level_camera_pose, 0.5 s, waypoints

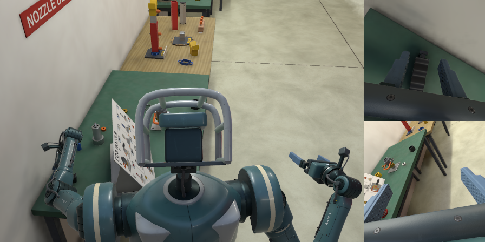R 434 835 910, -26 27 93, 94 30 18, 110. L -552 1044 1057, -51 85 -11, -20 1 98, 46. Base. Camera 1114, -1 59 80, 100 1 0
R608709478474527593594530518110 L362761514449585489480501598046 B500500500

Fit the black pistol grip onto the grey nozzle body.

R609709478 L363773514449585489481501598046
